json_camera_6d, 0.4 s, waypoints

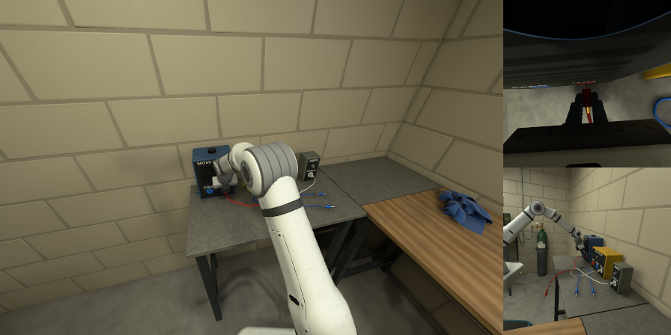R -134 122 866, -10 58 81, 97 -14 21, 14. Base. Camera 1488, 0 -84 -54
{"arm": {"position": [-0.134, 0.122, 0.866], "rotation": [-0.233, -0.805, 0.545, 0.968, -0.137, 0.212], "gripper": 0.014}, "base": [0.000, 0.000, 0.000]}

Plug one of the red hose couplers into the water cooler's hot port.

{"arm": {"position": [-0.140, 0.108, 0.888], "rotation": [-0.227, -0.825, 0.518, 0.968, -0.133, 0.212], "gripper": 0.000}, "base": [0.000, 0.000, 0.000]}
